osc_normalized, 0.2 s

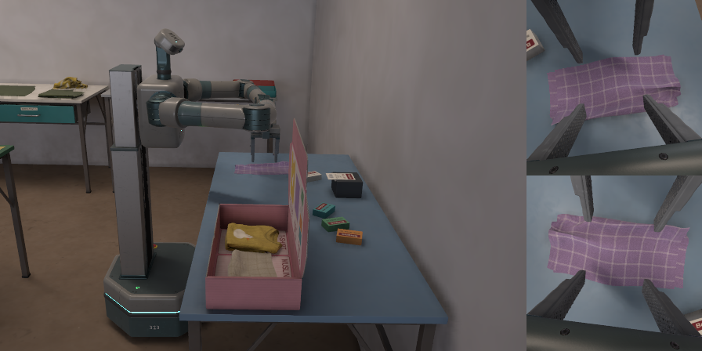R 513 -59 71, 0 13 -99, 100 2 0, 96. L 511 47 71, 1 -48 -88, -100 -2 0, 96. Base. Camera 405 -2135 752, 5 94 -34, 100 -4 3

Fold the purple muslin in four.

[0.004, -0.006, -0.058, 0.000, 0.000, 0.000, -0.49, 0.003, -0.006, -0.045, 0.000, 0.000, 0.000, -0.51, 0.000, 0.000, 0.000]
